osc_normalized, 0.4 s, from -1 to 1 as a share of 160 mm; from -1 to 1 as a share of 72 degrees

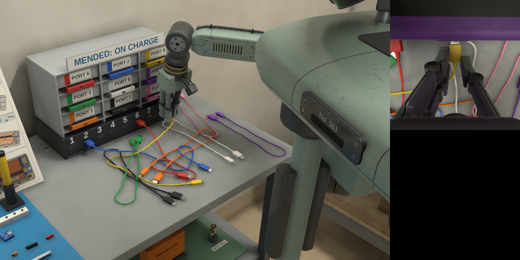R 784 139 49, 17 7 -98, 39 -92 0, 16. Base. Camera -392 490 737, 80 -29 -52, -33 -94 2

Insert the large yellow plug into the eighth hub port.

[0.039, 0.017, 0.000, 0.000, 0.000, 0.000, 1.00, 0.000, 0.000, 0.000]
